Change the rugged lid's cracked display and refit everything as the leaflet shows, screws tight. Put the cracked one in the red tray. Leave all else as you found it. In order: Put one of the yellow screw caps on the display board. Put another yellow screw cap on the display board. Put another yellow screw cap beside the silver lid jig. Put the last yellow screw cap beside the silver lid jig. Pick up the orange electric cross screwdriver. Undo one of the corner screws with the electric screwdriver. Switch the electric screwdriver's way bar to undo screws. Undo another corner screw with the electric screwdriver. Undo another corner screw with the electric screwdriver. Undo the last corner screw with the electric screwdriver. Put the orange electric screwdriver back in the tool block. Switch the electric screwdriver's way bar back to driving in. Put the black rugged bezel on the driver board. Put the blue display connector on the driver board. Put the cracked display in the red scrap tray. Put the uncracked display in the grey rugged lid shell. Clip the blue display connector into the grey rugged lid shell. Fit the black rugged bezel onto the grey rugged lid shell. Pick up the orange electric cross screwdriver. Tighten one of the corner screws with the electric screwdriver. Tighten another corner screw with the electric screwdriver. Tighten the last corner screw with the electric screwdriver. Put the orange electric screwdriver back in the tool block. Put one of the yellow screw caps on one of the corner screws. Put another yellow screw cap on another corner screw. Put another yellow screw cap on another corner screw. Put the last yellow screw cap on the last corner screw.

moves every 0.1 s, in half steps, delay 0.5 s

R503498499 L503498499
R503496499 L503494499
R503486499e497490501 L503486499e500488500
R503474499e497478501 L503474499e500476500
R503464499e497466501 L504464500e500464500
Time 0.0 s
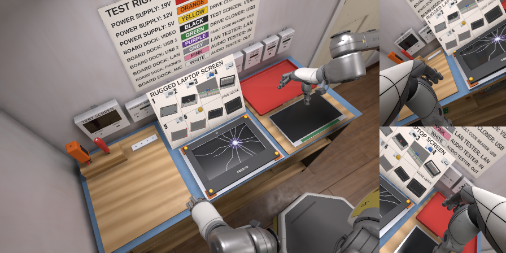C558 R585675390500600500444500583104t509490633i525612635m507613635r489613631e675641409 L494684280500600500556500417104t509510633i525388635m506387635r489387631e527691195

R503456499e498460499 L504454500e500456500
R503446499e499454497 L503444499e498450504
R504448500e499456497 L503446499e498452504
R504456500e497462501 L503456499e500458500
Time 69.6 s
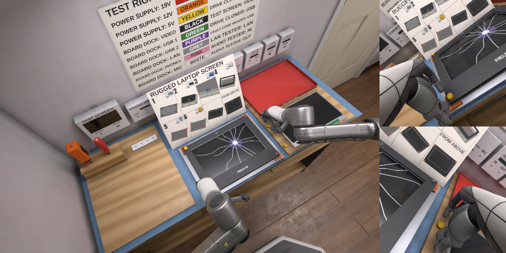C558 R570727387500600500455500589024t515523622i517578624m507547577r489543569e669676341 L496716308500600500545500411011t516469622i518429624m506453580r489456571e452675215

hold
hold
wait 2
R501490498
R501476498
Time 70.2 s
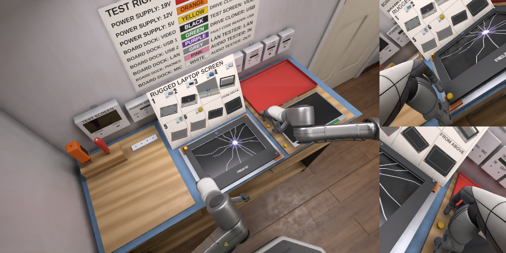C558 R570726387500600500455500589034t514516625i516585627m507547580r489543571e669676341 L496716308500600500545500411011t516469622i518429624m506453580r489456571e452675215

R497454496
R488432492e489466517
R469436478e470472519
R441460461500502500500e443494516
R420486451e423512510
R413498447503502499500e414518506
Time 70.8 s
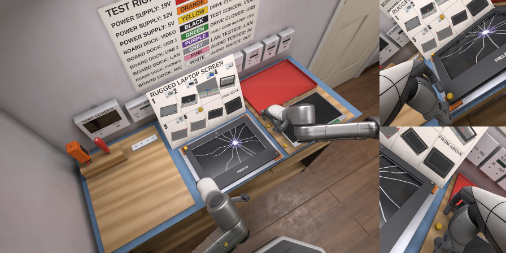C558 R570722387500600500455500589034t514516625i516585627m507547580r489543571e669673342 L496716308500600500545500411011t516469622i518429624m506453580r489456571e452675215

R413502445e412518501
R416504444502502501500e412518496
R415502446e411516493
R417504447502504501500e409514490
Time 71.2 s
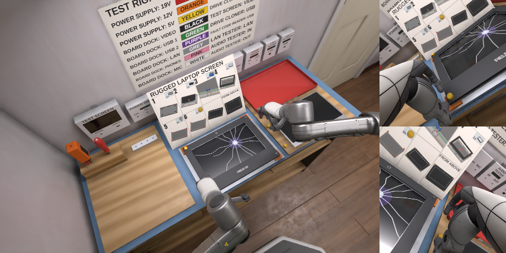C558 R559713380500600500456500590034t514516625i516585627m507547580r489543571e659671345 L496716308500600500545500411011t516469622i518429624m506453580r489456571e452675215

R427512454 L502502505
R446530464 L504510515
R470540480 L504518518
R491542491 L505524512
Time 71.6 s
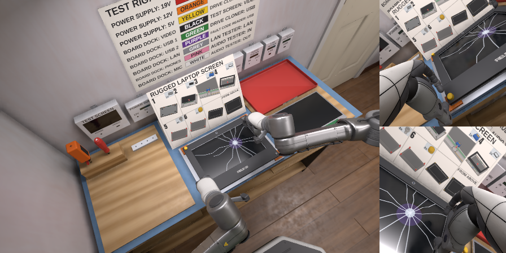C558 R543714370500600501457499590034t514516625i516585627m507547580r489543571e645674345 L496716308500600500545500411011t516469622i518429624m506453580r489456571e452675215

R501534498 L503526504
R503522499501500503500 L502522501
R504514497t500500501 L501514498
hold
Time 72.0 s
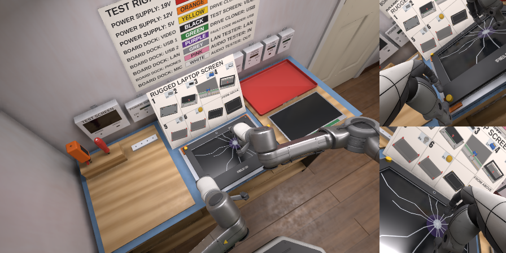C558 R528720361500600502458498591034t514516625i516585627m507547580r489543571e628679341 L496718310500600500545500411011t516469622i518429624m506453580r489456571e453677217

R501514498
Rt500499502
hold
Rt500499503 L500502500i499500501
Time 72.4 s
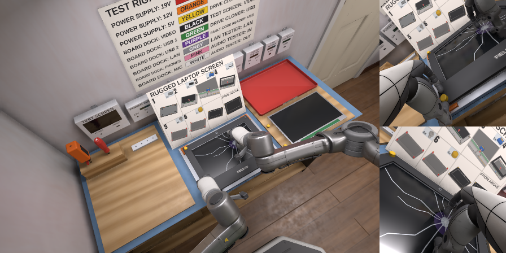C558 R528723361499600503458497591034t514516624i516586626m507547580r489543571e628681340 L497723311500600501545501411011t516469622i518429623m506453580r489456571e454679217

L500498500
L500498500498500499500
Rt499498503 L501498498
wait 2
R503516499
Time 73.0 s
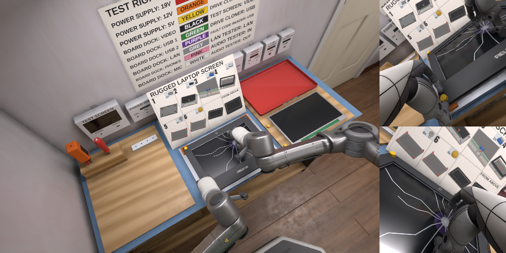C558 R528723361499600502458498591034t514517624i516586626m507547580r489543571e628681340 L496723311500600501545501411011t516469622i518430624m507453580r489456571e454679217

hold
hold
Rt499497503 L499500502
hold
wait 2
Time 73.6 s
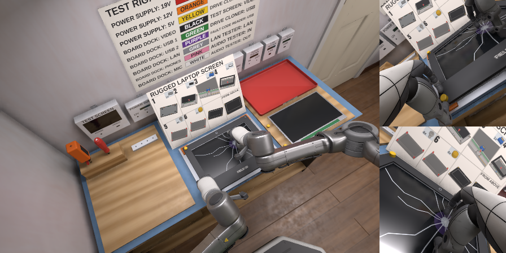C558 R528723361499600501458498591034t514516625i516585627m507547580r489543571e628681340 L496722311500600500545500411011t516469622i518429624m507453580r489456571e454679217

hold
hold
Li500500499
hold
hold
L502498501
Rt499497502
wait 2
L502498501
hold
Rt499496502
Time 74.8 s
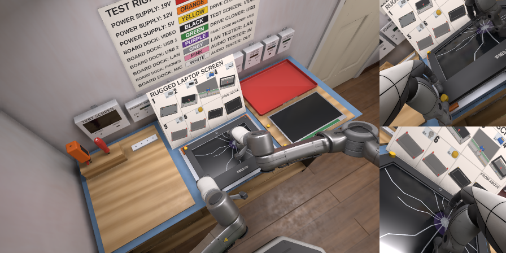C558 R527723361499600501458498591034t514516625i516585627m507547580r489543571e628681340 L496722311500600500545500411011t516469622i518430623m507453580r489456571e454679217

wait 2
Lt500497500i500502501
Lt501496500i501504501
Lt501495500
Lt501495500i501506500
Lt500501500i500506500
Lt500501500i500506500
Li500506500
Lt501486496i502512494m500500499r500500499
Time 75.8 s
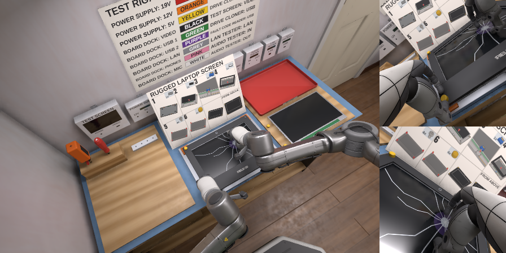C558 R527723362499600501458498591034t514516625i516585627m507547580r489543571e628681340 L496722311500600500545500411006t517466622i519433624m507453580r489456571e454679217

Lt503473489i505522484m500500497r500500497
Lt504465482i507529476m500500496r500500497
Lt504467483i507528479r500500497
Lt504465482i507529478m500500497r500500497
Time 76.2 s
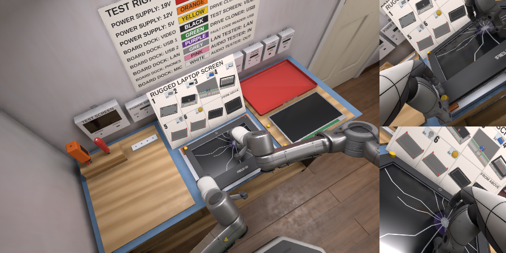C558 R527723362499600501458498591034t514516625i516585627m507547580r489543571e628681340 L496722311500600500545500411004t517466622i519438625m507453580r489456571e454679217

Lt504465482m500500497r500500497
Lt504465481m500500497r500500497
Lt504466481i507530477m500500497r500499497
Lt504466481m500500497r500499497
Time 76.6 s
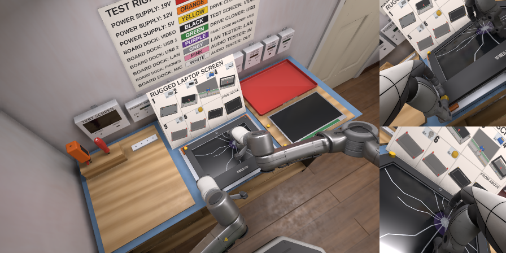C558 R527723361499600501458498591034t514516625i516585627m507547580r489543571e628681340 L496722311500600500545500411001t517464622i519440623m507453576r489456568e454679217

Lt504466481m500500497r500499497
Lt504466481m500499497r500499498
Lt504466481r500499499
Lt504466481m500499498r500498499
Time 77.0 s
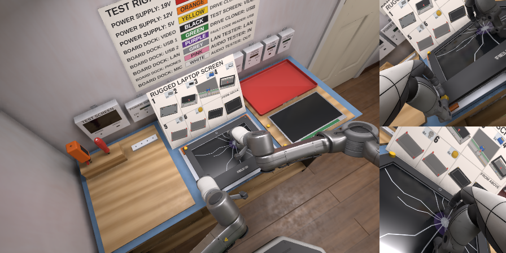C558 R527723361499600501458498591034t514516625i516585627m507547580r489543571e628681340 L496722311500600500545500411001t517463622i519439624m507453572r489456564e454679217

Lt504466481m500499499
Lt504466481
L502500501t504466481
L502498501t504466481
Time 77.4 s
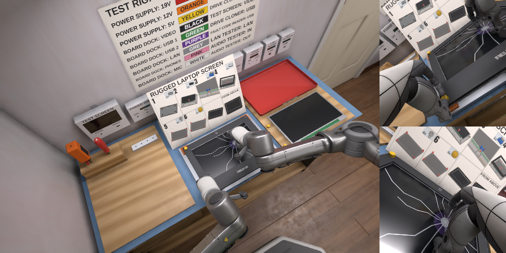C558 R527723361499600501458498591034t514516625i516585627m507547580r489543571e628681340 L496722311500600500545500411001t517463622i519439624m507452568r489453560e454679217

L502496501t504466481
Lt504468483i507528479
Rt499496502 L502494501t503473486i505524483
Lt503470484i506526481
Lt504467482i507529479
Rt499496502 L502494501t504466481i507530477
Lt504466481
Lt504466480
Lt504468482i507529479
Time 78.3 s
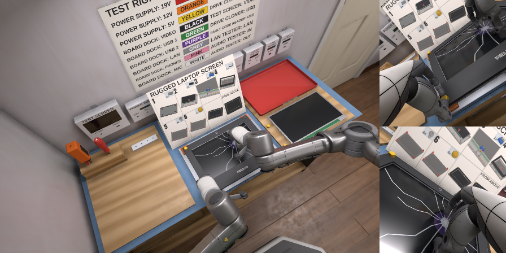C558 R527723362499600501458498591034t514516625i516585627m507547580r489543571e628681340 L496722311500600500545500411001t517463623i519440624m507451568r489453560e454679217

Lt503473486i506524483m500500499r500500499
Lt502478489i504520487m500499498r499499498
Lt501483492i503515491
L503502499t501483493m501500500r499500500
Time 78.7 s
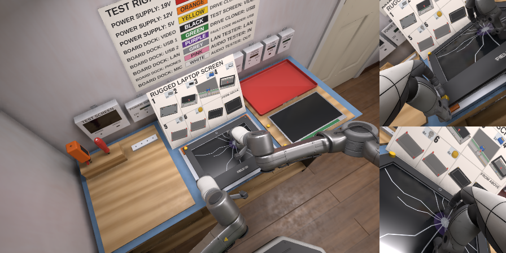C558 R527723362499600501458498591034t514516625i516585627m507547580r489543571e628681340 L496721311500600500545500411001t517463623i519439624m507451568r489453560e454678217

Lt501481492i502516491m500501501r500500501
L502500501t502478490i502519488
Lt502482491i501516490
Lt502478490i502519488r500501500
Lt501483493i502515492
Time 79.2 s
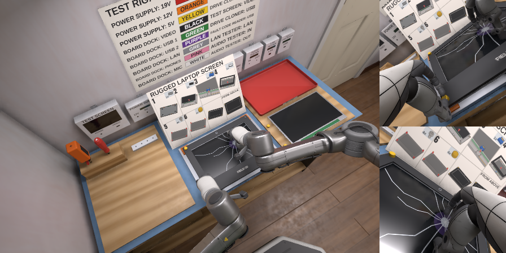C558 R527723362499600501458498591034t514516625i516585627m507547580r489543571e628681340 L496721311500600500545500411002t517463623i521439624m507450566r488453559e454678217

Lt502483493
Lt501483493m500500501
Lt501483493
Lt501483493
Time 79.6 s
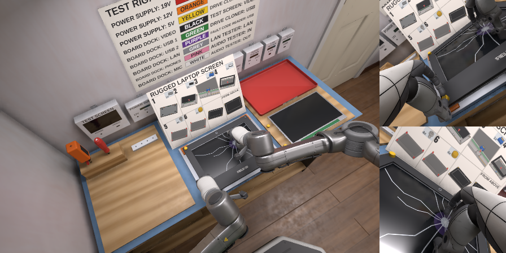C558 R527723362499600501458498591034t514516625i516585627m507547580r489543571e628681340 L496721311500600500545500411001t517463622i519439624m507451567r489453560e454678217

Lt501483493
Lt501483493
Lt501487495i502511494
Lt500496498i500504498
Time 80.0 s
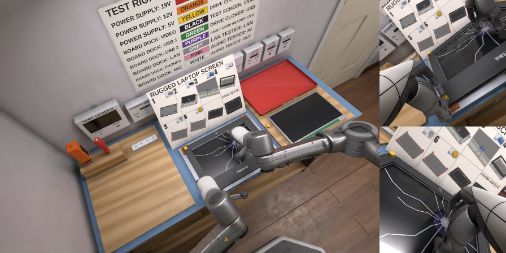C558 R527723362499600501458498591034t514516625i516585627m507547580r489543571e628681340 L496721311500600500545500411001t517463623i519439624m507451567r488453560e454678217

Lt500501500i500499500
hold
Lt500501500i500498500
Lt500501500
Lt499503500i499496500
Lt499506500i499492500m500501504r500501503
Lm500501506r501503506
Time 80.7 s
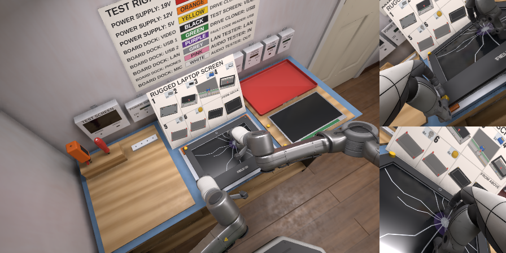C558 R527723362499600501458498591034t514516625i516585627m507547580r489543571e628681340 L496721311500600500545500411002t517463623i519439624m507451568r488453560e454678217

Lt500503500m500500506r501502508
Lt500500499m500500507r500502507
Lt500499500m500500506r500500505
Lm500501505r500500503
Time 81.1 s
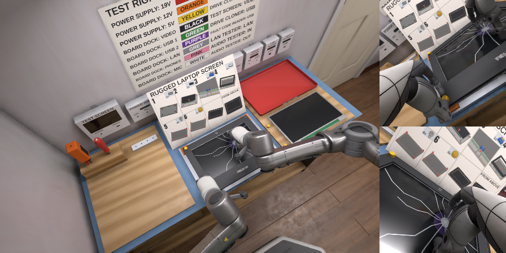C558 R527723362499600501458498591034t514516625i516585627m507547580r489543571e628681340 L496721311500600500545500411005t517465623i519437624m507451568r488453560e454678217

L502502501m500500502
Lm500500501r500500501
L501504498
L501506498
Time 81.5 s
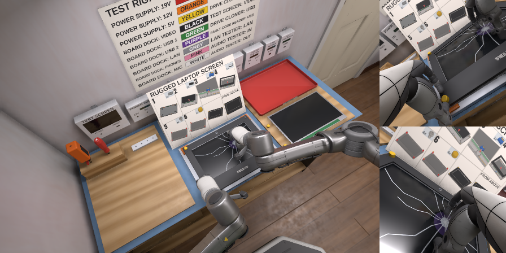C558 R527723362499600501458498591034t514516625i516585627m507547580r489543571e628681340 L496721311500600500545500411012t516469622i518430624m507452577r489457569e454678217

hold
L502502501
hold
hold
